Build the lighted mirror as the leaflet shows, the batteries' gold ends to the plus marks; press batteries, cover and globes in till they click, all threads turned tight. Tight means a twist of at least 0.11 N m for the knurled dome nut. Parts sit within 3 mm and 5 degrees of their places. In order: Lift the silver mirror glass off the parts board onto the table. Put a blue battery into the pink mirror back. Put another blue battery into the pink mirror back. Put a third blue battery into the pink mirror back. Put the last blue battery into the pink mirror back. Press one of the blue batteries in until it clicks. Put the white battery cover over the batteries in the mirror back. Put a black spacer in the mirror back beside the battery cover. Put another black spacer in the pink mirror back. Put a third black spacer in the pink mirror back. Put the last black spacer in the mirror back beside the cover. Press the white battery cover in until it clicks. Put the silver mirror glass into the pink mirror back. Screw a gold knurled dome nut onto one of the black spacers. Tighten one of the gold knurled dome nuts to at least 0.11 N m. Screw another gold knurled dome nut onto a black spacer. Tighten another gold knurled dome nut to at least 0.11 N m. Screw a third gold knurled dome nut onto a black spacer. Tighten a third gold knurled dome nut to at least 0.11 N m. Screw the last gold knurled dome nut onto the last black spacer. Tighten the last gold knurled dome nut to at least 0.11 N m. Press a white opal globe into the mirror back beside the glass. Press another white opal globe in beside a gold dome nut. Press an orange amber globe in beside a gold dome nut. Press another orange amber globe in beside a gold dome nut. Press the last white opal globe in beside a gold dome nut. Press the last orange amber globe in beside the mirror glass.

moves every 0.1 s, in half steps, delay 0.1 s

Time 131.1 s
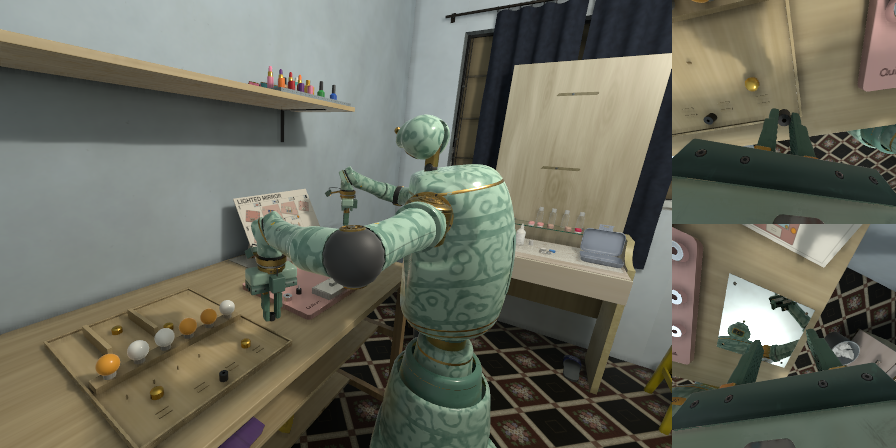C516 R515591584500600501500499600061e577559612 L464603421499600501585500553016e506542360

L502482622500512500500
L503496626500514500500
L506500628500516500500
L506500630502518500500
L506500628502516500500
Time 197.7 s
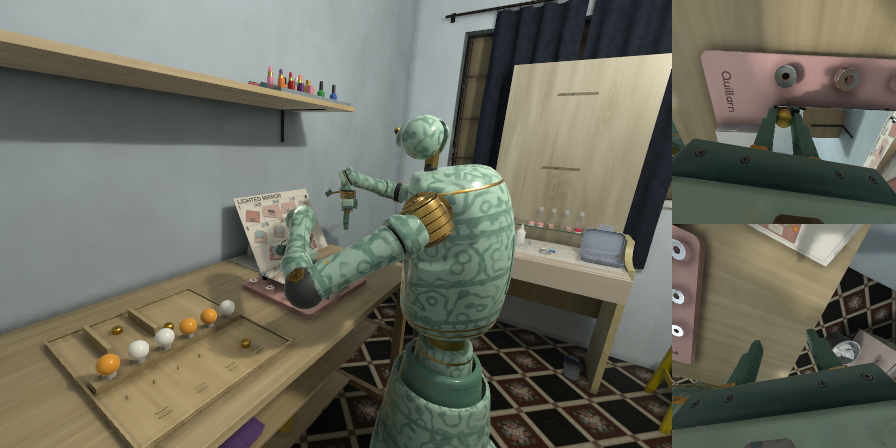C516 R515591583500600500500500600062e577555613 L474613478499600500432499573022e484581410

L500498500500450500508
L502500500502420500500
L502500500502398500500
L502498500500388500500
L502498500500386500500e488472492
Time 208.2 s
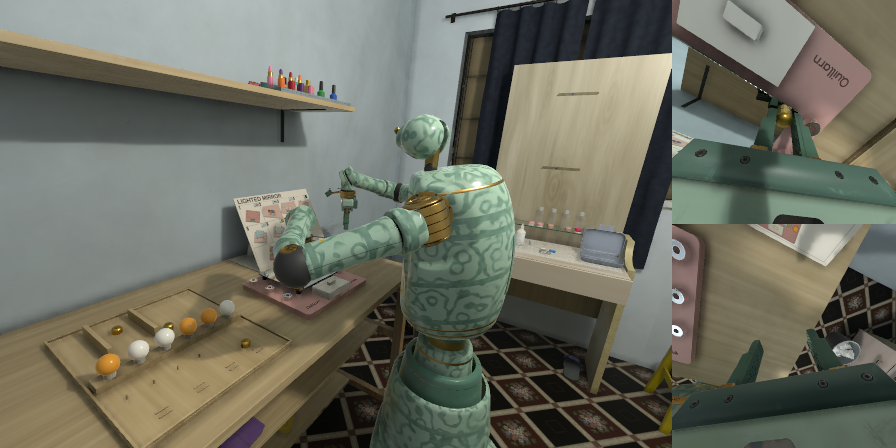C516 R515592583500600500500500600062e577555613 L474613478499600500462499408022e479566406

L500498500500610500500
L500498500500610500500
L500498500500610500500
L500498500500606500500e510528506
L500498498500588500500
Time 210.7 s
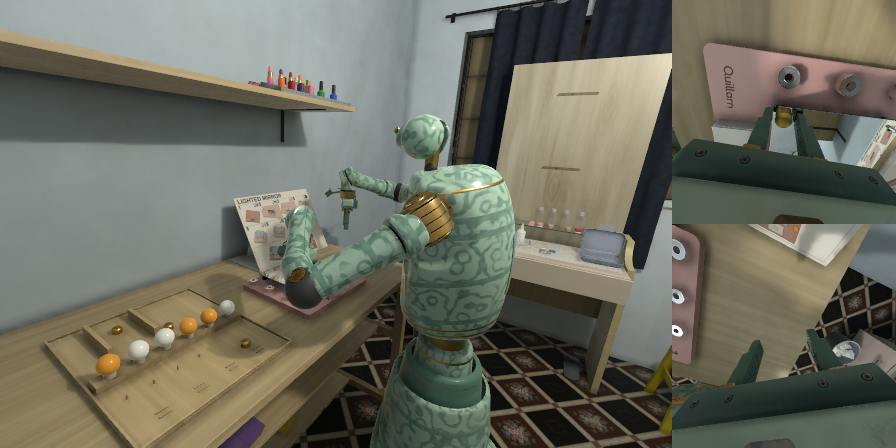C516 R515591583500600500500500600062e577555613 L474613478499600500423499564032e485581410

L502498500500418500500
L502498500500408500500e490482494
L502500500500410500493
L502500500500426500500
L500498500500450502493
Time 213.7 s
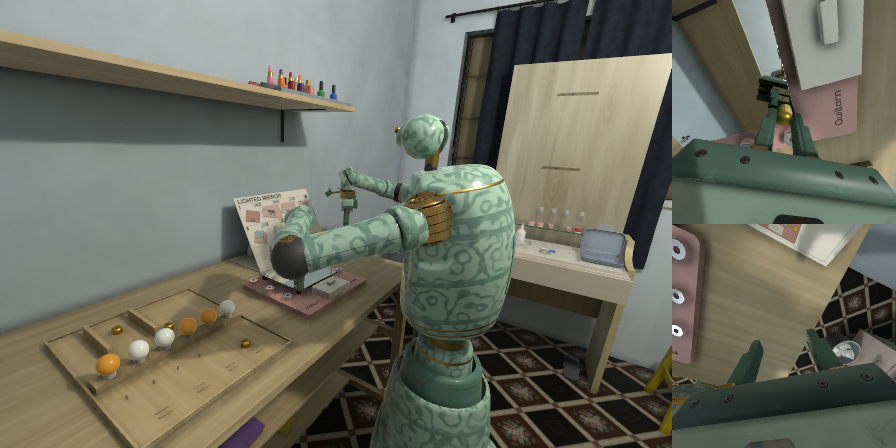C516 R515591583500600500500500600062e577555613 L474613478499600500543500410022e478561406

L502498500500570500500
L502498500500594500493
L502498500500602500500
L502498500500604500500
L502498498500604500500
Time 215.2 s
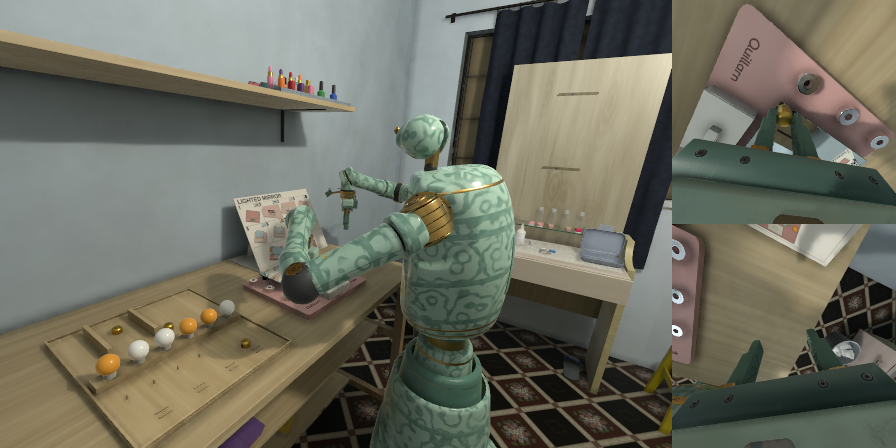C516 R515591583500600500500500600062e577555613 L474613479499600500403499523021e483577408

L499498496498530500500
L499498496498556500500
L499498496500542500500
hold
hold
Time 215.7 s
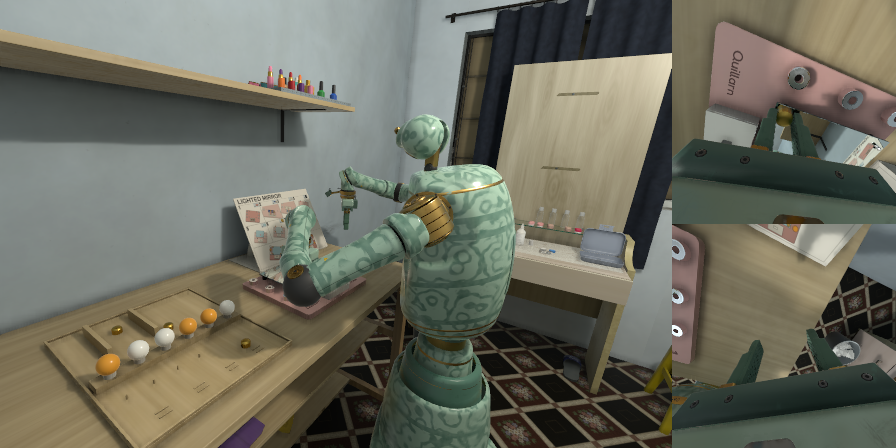C516 R515592583500600500500500600062e577555613 L474613479499600500413499549021e484579409

hold
L499498496498530500500
L499498496498556500500
L499498496498544500500
hold
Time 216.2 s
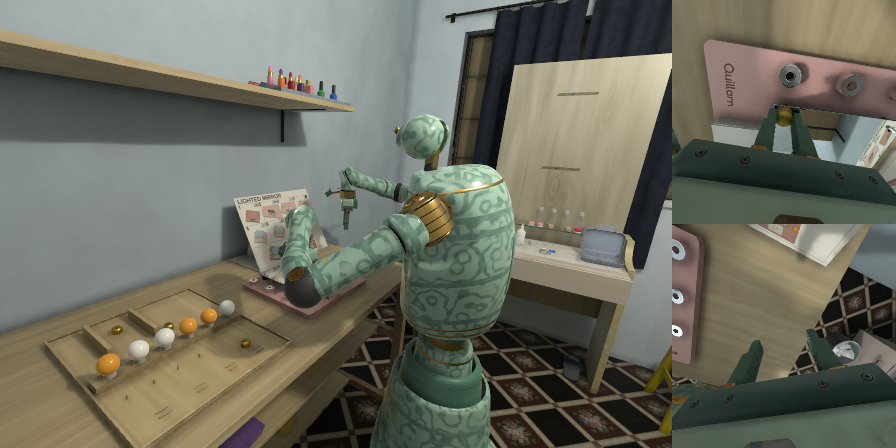C516 R515592583500600500500500600062e577555613 L474613478499600500427499569021e484580409

hold
hold
L500498498500480500510
L500498498500458500509e496492499
L500498498498434500500
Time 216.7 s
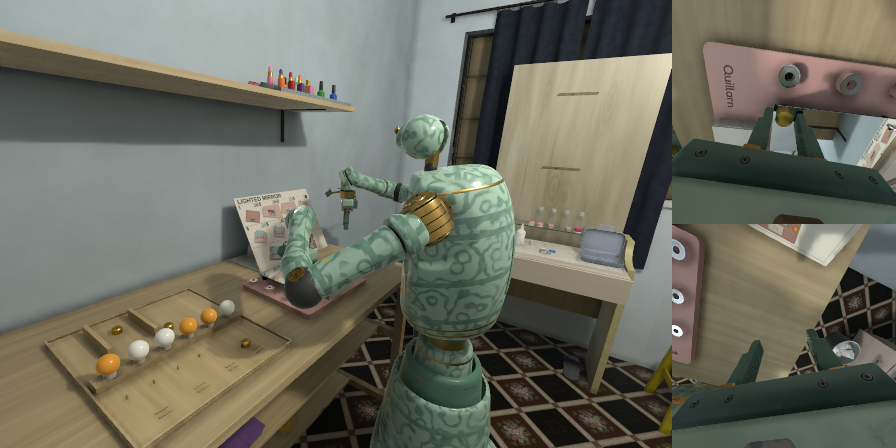C516 R515591583500600500500500600062e577555613 L474613478499600500423499564031e484580409

L500500500498416500500
L500498500500408500500
L502498500500410500493
L502500500500424500500e495486495
L500500500500448502493
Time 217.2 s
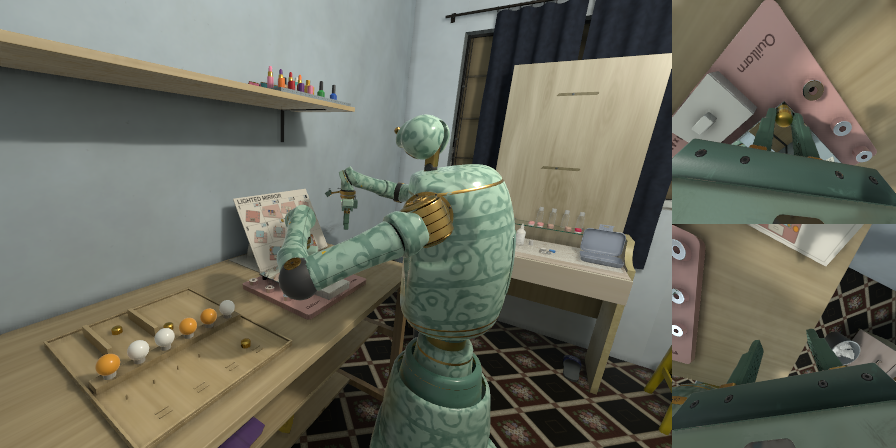C516 R515591583500600500500500600062e577555613 L474613478499600499400499494023e482574408

L500498500500484500500
L500498500500518500500
L500498500500544500500
L500498500502556500493
L500498500502550500500
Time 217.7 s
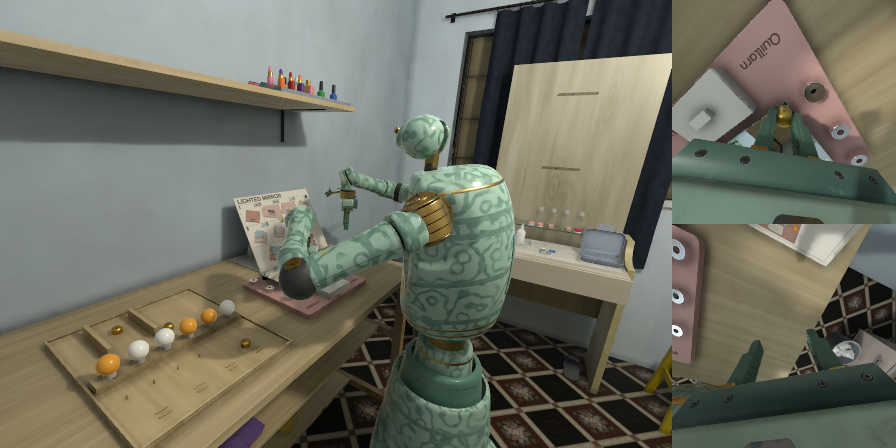C516 R515592583500600500500500600062e577555613 L474613478499600499400499495021e482574408

L500498500500536500500
L500498500500520500500
hold
hold
L500498500500478500510
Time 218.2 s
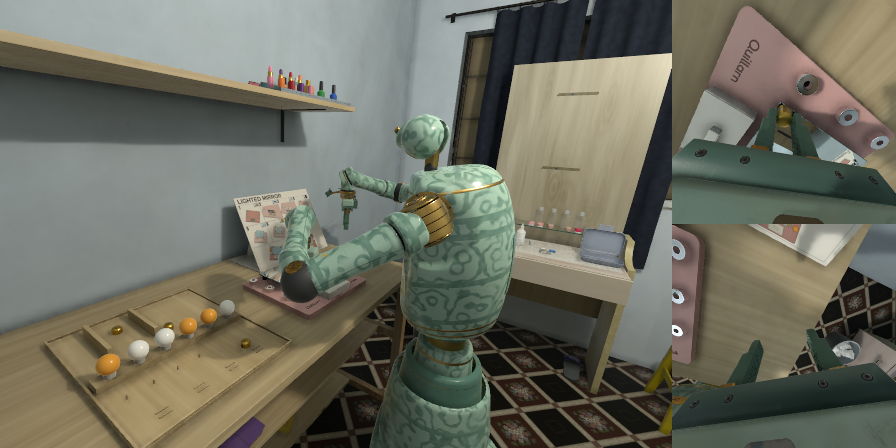C516 R515591583500600500500500600062e577555613 L474613478499600500403499523021e482576408

L500498500500454500509
L500500500500428500500e495488495
L502500500500408502500
L502500498500398500500
L500498498500398500500
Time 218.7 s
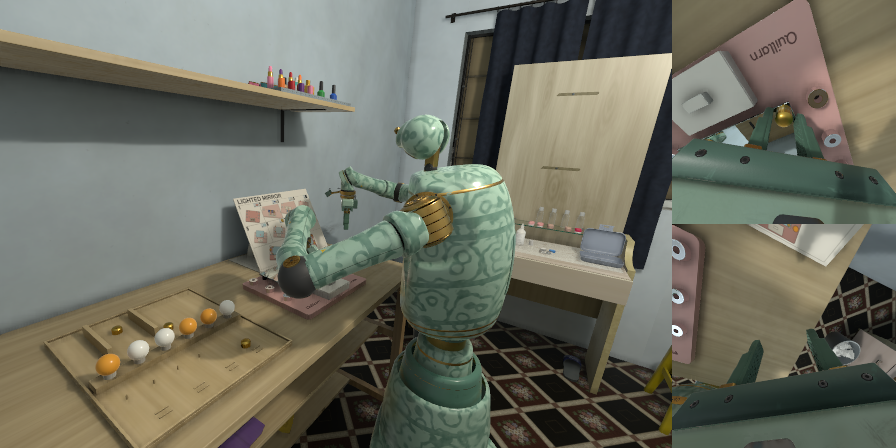C516 R515592583500600500500500600062e577555613 L474613478499600500406499465030e481573407

L500498500500398500500
L502498500500398500500e493482497
L502498500500396500500
L502498500500396500500
L502500500500396500500
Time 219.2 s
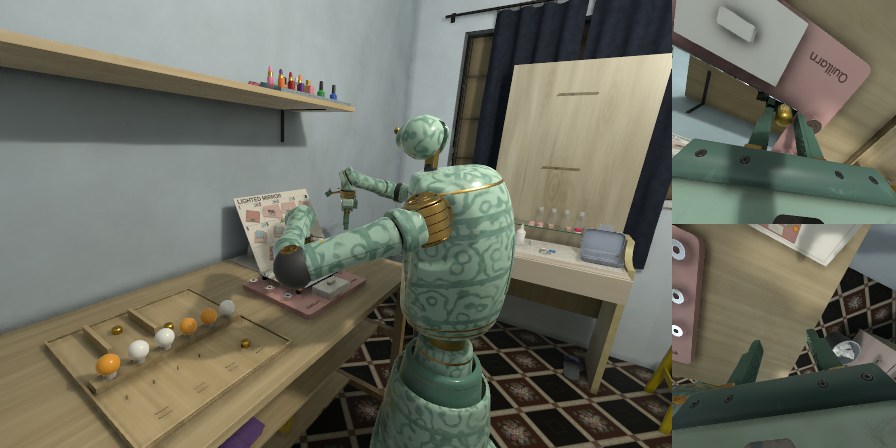C516 R515591583500600500500500600062e577555613 L474613478499600500474499403030e479567406

L502500500500400500493
L500498500500420502500
L500498500500446500493
L500498500500490500500
L500498500500532500500
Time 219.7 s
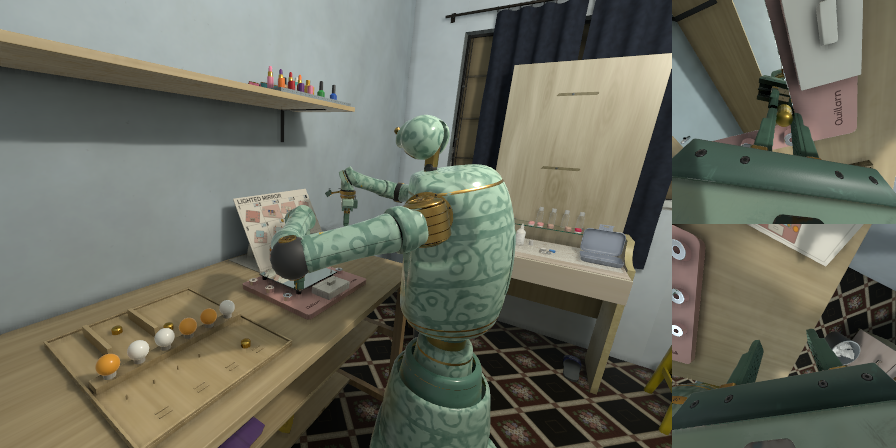C516 R515591583500600500500500600062e577555613 L474613478499600500541500409022e478561406

L500498500500570500500e506520501
L502498500500592500493
L502498500500602500500
L502498500500604500500
L502498500500604500500
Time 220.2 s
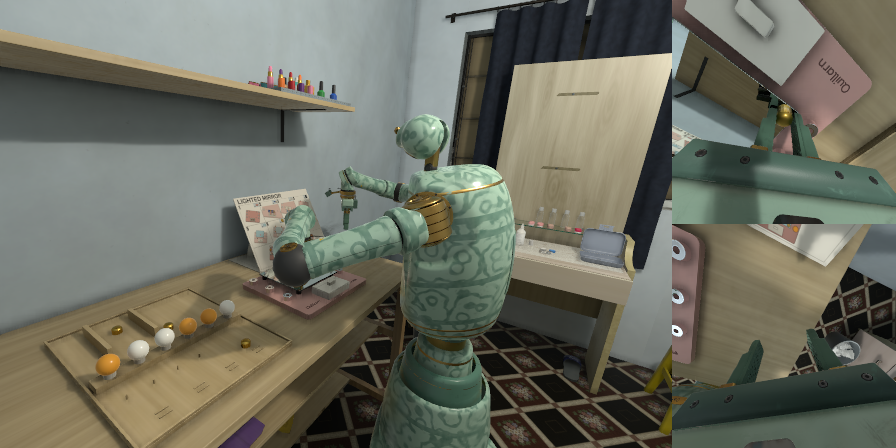C516 R515591583500600500500500600062e577555613 L474613478499600500472500404022e479565406

L502498500500604500500
L500498498500606500500e509530504
L500500498500606500500
L500500500500604500500
L500500498500602500500
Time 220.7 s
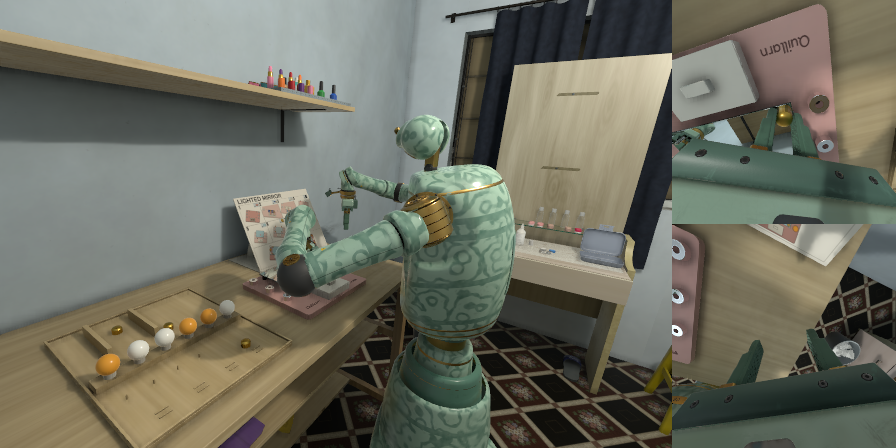C516 R515592583500600500500500600062e577555613 L474613478499600500406499467022e481572407

L500500498500584500500
L500500498500562500500
L500500500500534500500
hold
hold
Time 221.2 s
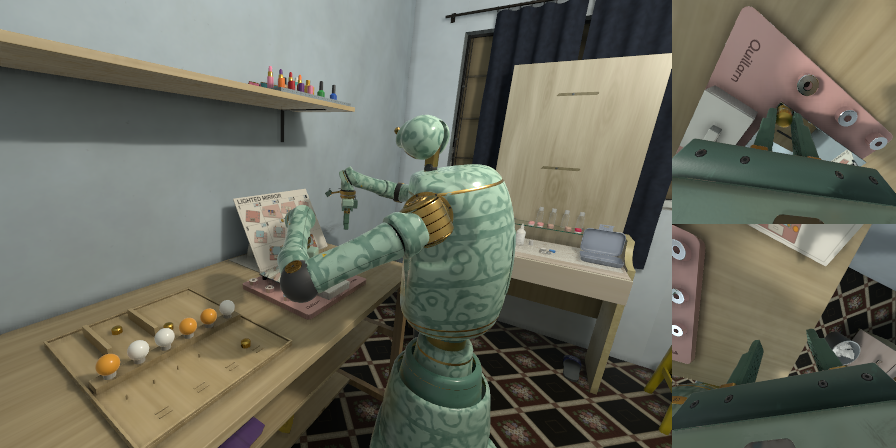C516 R515591583500600500500500600062e577555613 L474613478499600500402499521022e482576408

L500500500500532500500e507514505
L500500500500558500500
L500500500500544500500
hold
hold
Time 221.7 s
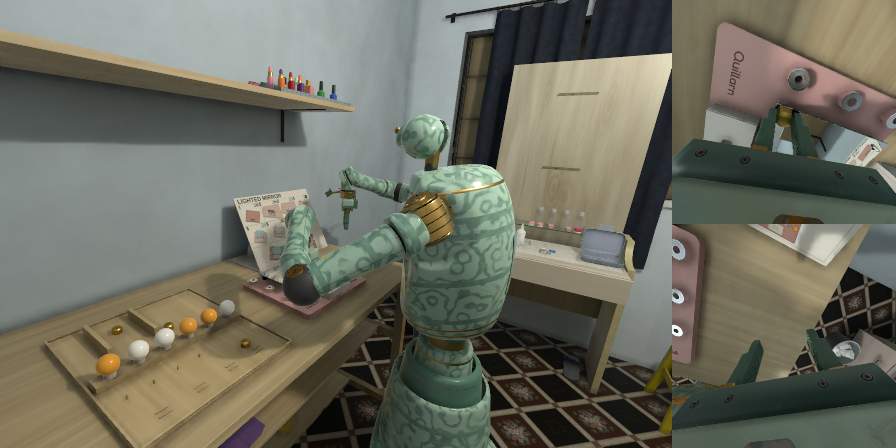C516 R515591583500600500500500600062e577555613 L474613478499600500412500547021e483578409

hold
L500500500500502502510
L500500500500502502509
hold
hold
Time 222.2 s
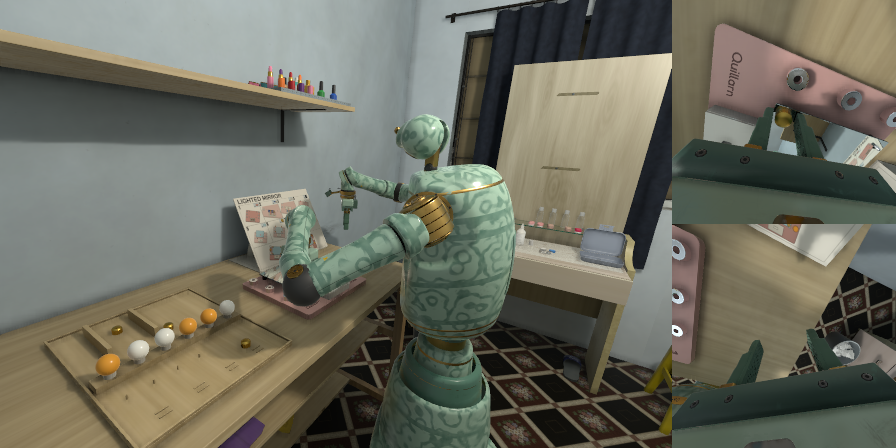C516 R515592583500600500500500600062e577555613 L474613478499600500412499548030e484578409

L502492500500480500500
L502482500500446500500
L500476498500422500500
L500474498500412500500
L500472500500432500500
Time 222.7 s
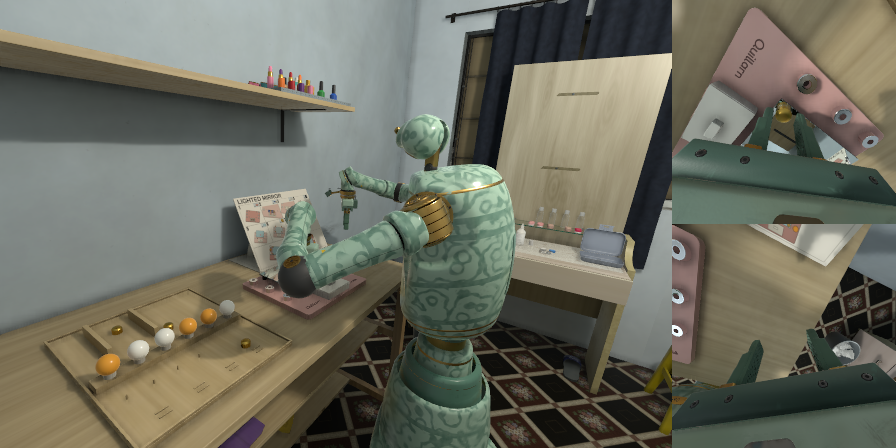C516 R515591583500600500500500600062e577555613 L474610478499600500400499509030e481573408

L502472500500466500500
L501468496
L495464489500496498500
L488468472500484498500
L481484451500466500500e509486455
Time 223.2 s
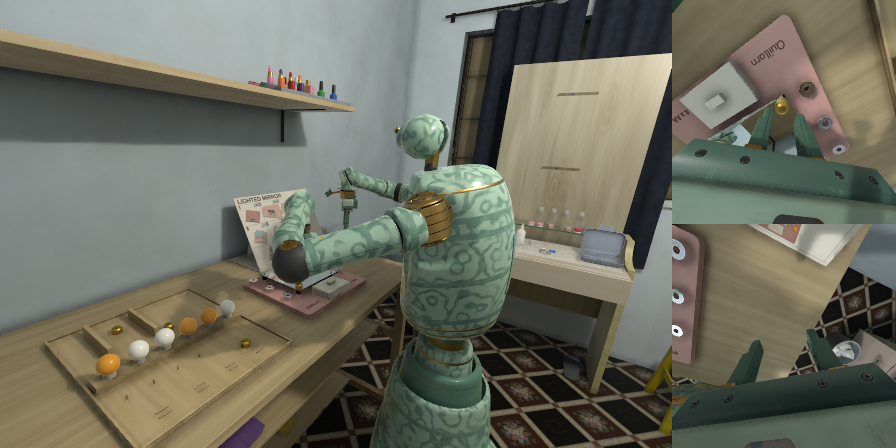C516 R515591583500600500500500600062e577555613 L473601477499600500401499483030e478564407

L475496434500444500503
L471500424500426500500
L468498421500414500500
L471498423498412500500
L471500423498410500500
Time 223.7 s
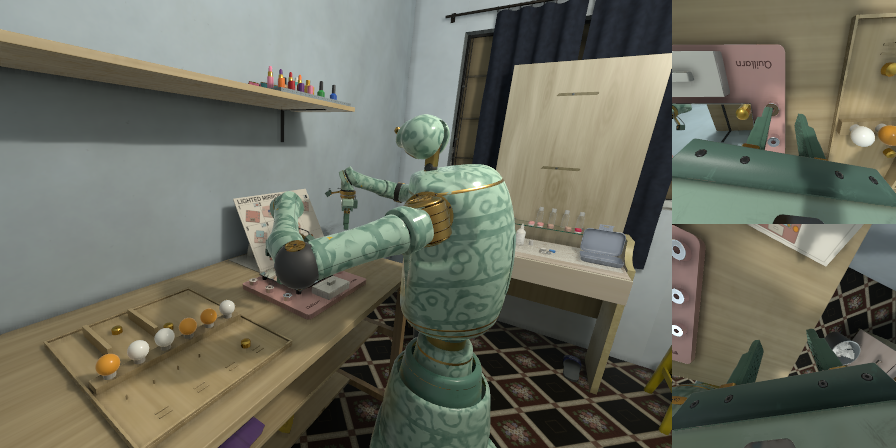C516 R515591583500600500500500600062e577555613 L466600458500600500429500429033e482559391

L469500423500410500500
L469498423500410500503
L469498425498410500500
L469498425498412500500
L471500423500410500500
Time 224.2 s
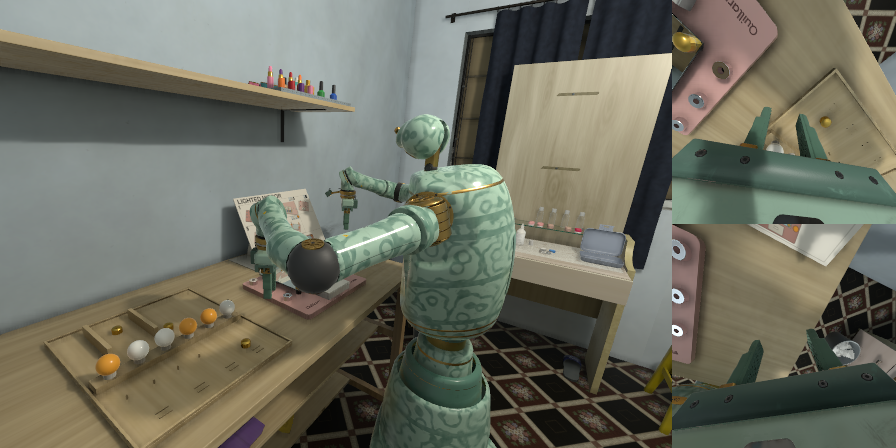C516 R515591583500600500500500600062e577555613 L457600438500600500505500400036e491553375

L471500423500412500500
L472498428498418500500
L474498436498434500500
L478500447498456502500
L485506460498476502500
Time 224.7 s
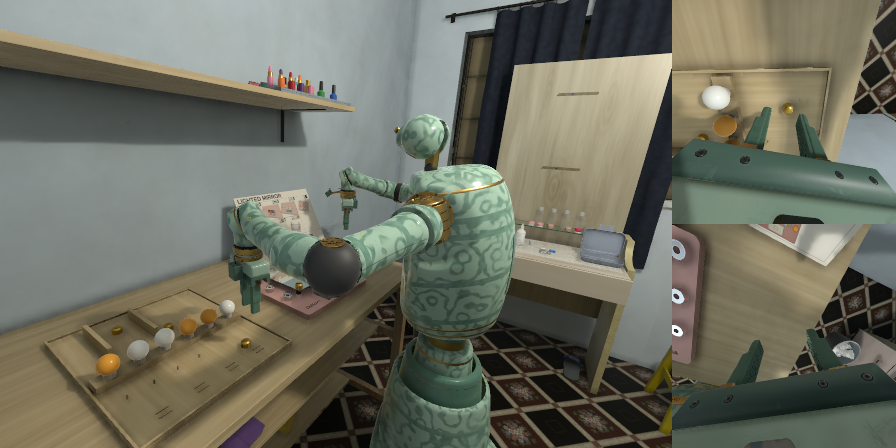C516 R515591583500600500500500600062e577555613 L450600419500600500569500428036e499549366

L493512477500490500500
L498514490
hold
hold
hold
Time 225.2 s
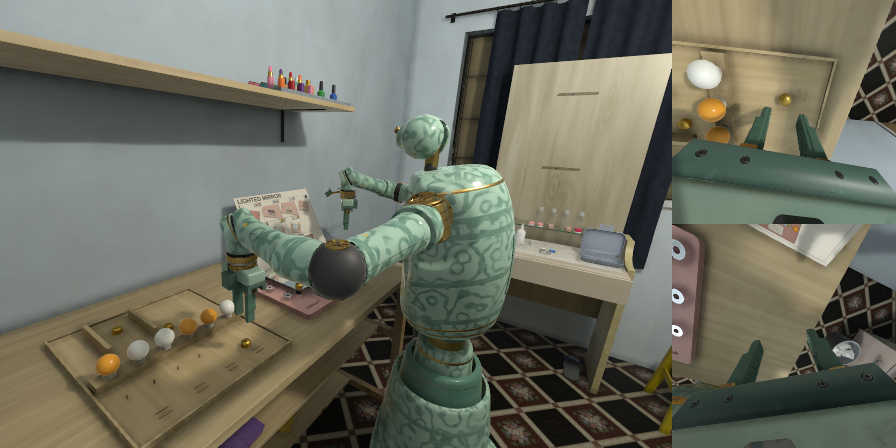C516 R515591583500600500500500600062e577555613 L448603415500600500574500433036e501549364

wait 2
L502514498
L502532498
L502550498
L502562498
L502558498
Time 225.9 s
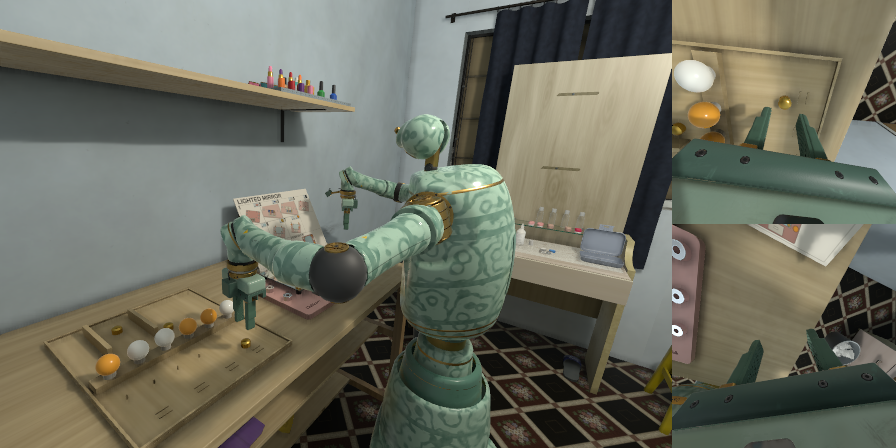C516 R515591583500600500500500600062e577555613 L448607415500600500574500433036e501551365

L502546500
L502532500
L502522500
L500512500
L500504500
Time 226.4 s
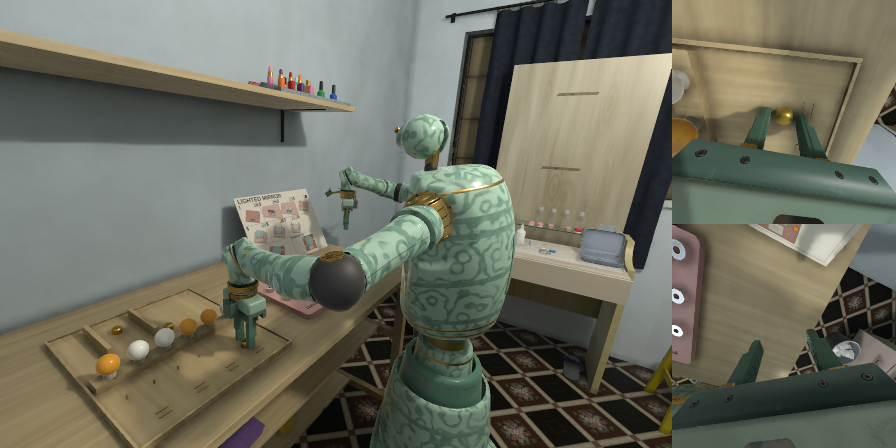C516 R515591583500600500500500600062e577555613 L448621415500600500574500433036e501555365

hold
hold
L502498500500500500493
hold
L500498500500500500493
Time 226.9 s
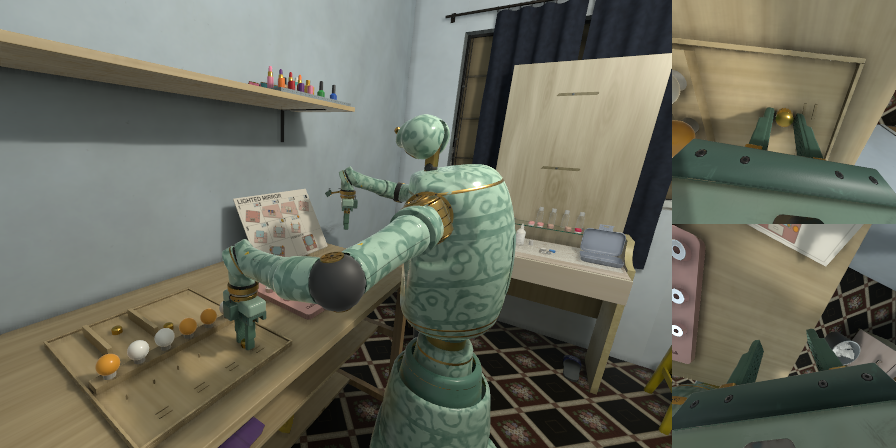C516 R515591583500600500500500600062e577555613 L448621415500600500574500433029e501555365

hold
L500500500500500500493
hold
L502496500500500500493
L503478503
L506456509500496500500
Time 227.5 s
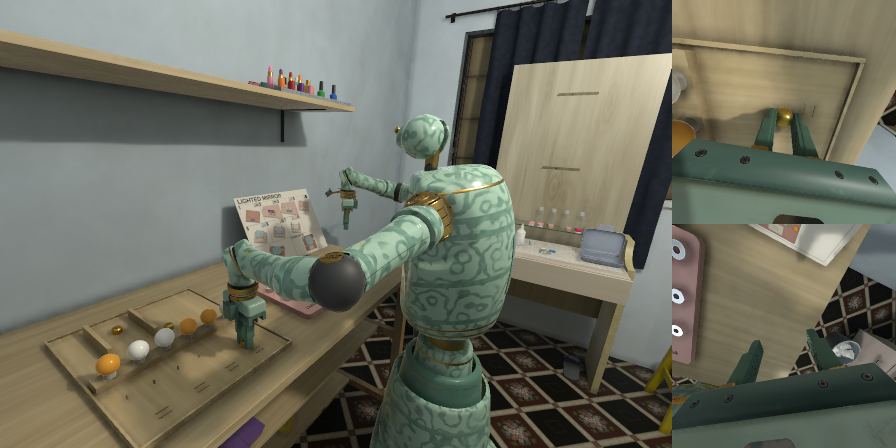C516 R515591583500600500500500600062e577555613 L448621415500600500574500433021e501555365

L511428520500486500500
L518410533500476500500
L531418559500464500500
L546442588500452500500
L556472606500446498500
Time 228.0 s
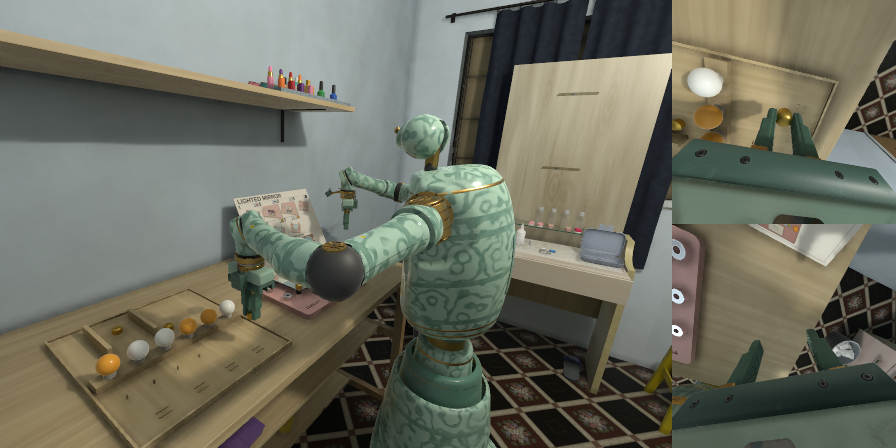C516 R515591583500600500500500600062e577555613 L452604422499600500584501446021e499550366

L560490612500444498500
L560498616500444498500
L560498614500444500500
L562498615502442500500
L562498615502442500500
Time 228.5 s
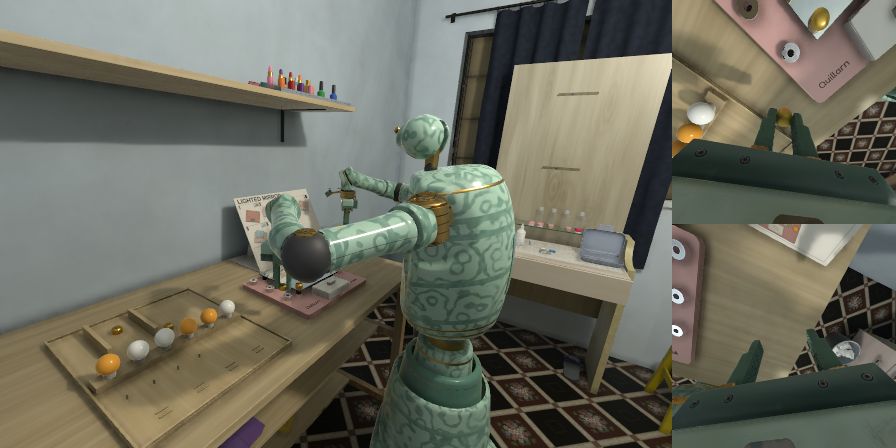C516 R515591583500600500500500600062e577555613 L467600451499600499600501494021e486549382

L560500614502442498500
L560500614502444500500
L560498616502444500500
L561498618500442500500
L560498616500442500500
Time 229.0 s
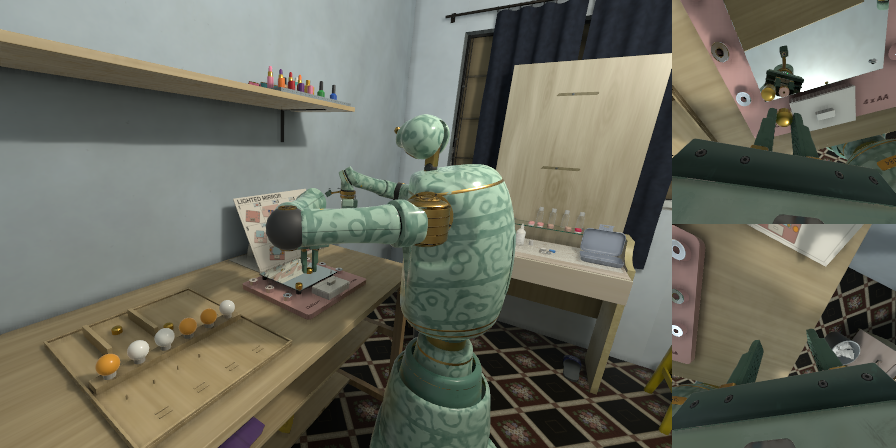C516 R515591583500600501500499600062e577555613 L483600482499600500590501544021e474544410

L560500614502444500500
L556506604502450500500
L549516592502456500500
L529530557502468500500
L511540520502482500500
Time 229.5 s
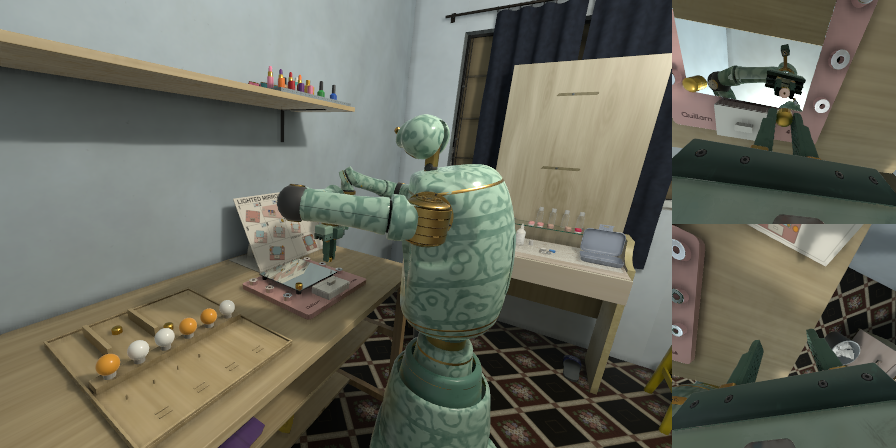C516 R515591583500600500500500600062e577555613 L498602510500600499559501581021e476538442

L500528502504492499500
hold
hold
hold
hold
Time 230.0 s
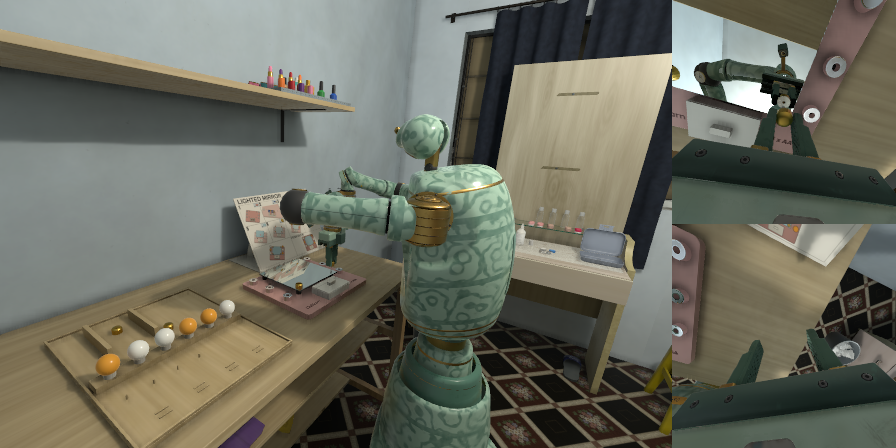C516 R515591583500600500500500600062e577555613 L499607513500600500552500585021e476542444

hold
L502506498500500502500
L502512498501500504500
L502514498
L502512500
L502512500
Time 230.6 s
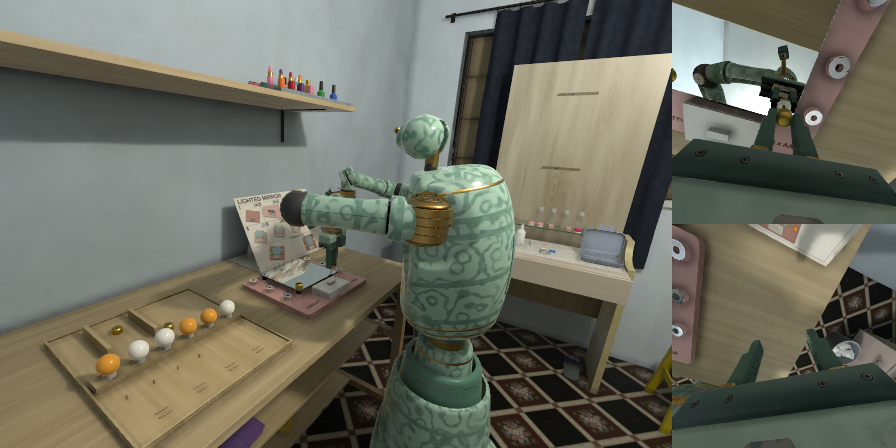C516 R515591583500600500500500600062e577555613 L499610512498600501552500585021e476543445

L500512500
L500512500
L502510500500502500500
L502504500500522500500
L502504500500546500500e500524498
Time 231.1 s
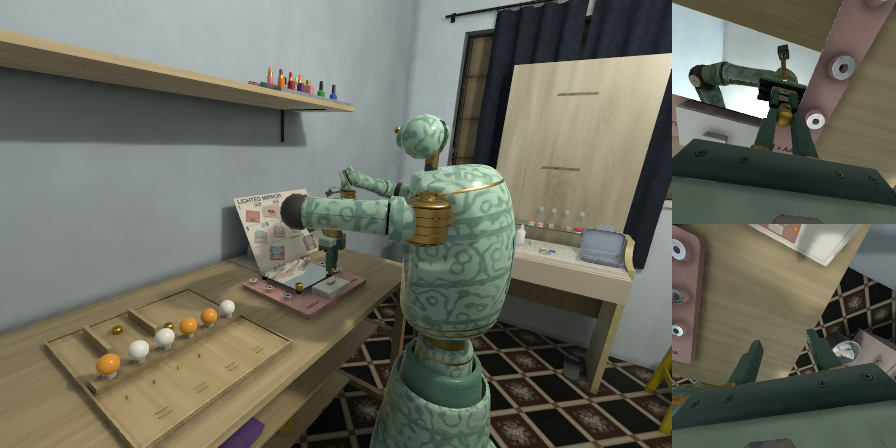C516 R515591583500600500500500600062e577555613 L499613512498600501554500584021e476545445

L502504500498574500500
L502504500498596500500
L502504500500606500500
L502504500500608500500
L502504500500608500500e505540497
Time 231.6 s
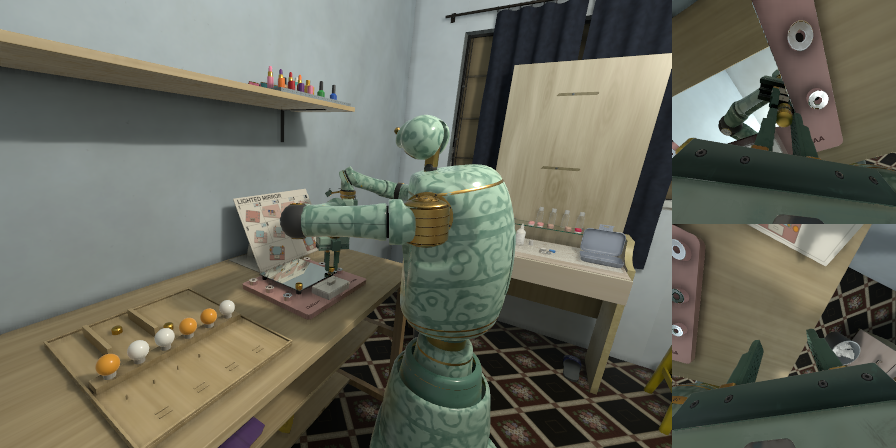C516 R515591583500600500500500600062e577555613 L499613512498600500597502522021e476551444

L502504500500608500500
L502504500500608500500
L502504500498608500500
L502504500498608500500e508538500
L502504500500608500500
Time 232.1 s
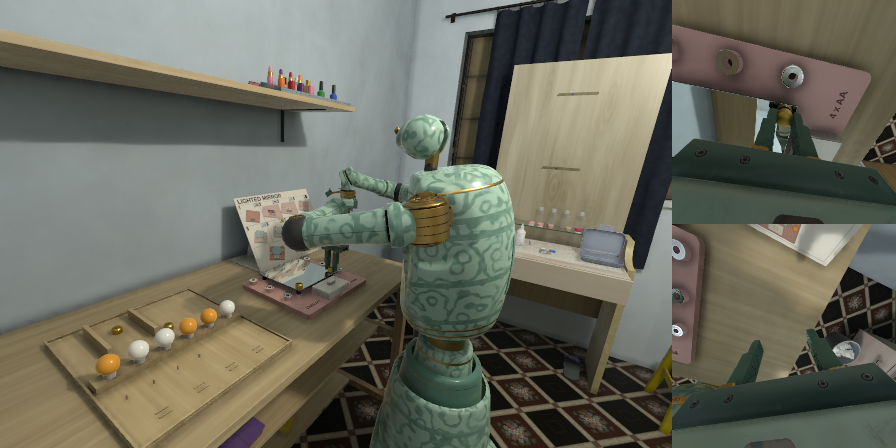C516 R515591583500600500500500600062e577555613 L499613512498600500573501432021e477559443

L502504500500608500500
L502504500500610500500
L502504500500610500500e512538499
L502504500500610500500
L502504498498610500500
